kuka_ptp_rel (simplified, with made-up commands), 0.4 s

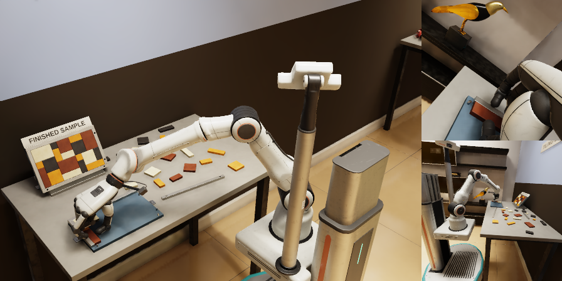R joints -52 29 86 46 40 -88, 403 661 871, 0 24 -97, 0 97 24, 16, tips 24 39 155, 25 90 157, 9 63 91, -14 60 81, -32 59 73. Torso joints 350. Base. Camera -754 1153 1982, 64 -57 -52, -66 -75 2

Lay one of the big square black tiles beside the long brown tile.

PTP_REL {A1 0.16, A2 -0.98, A3 -0.29, A4 -1.79, A5 0.78, A6 1.76}
GRIP(14.6)
SET_thumb({thumb_x 0.4, thumb_y 2.1, thumb_z 0.0})
SET_index({index_x 0.2, index_y 1.3, index_z 0.1})
SET_middle({middle_x 0.0, middle_y -0.9, middle_z 9.7})
SET_ring({ring_x 0.2, ring_y -1.7, ring_z 8.5})
SET_little({little_x 1.5, little_y -3.3, little_z 6.9})
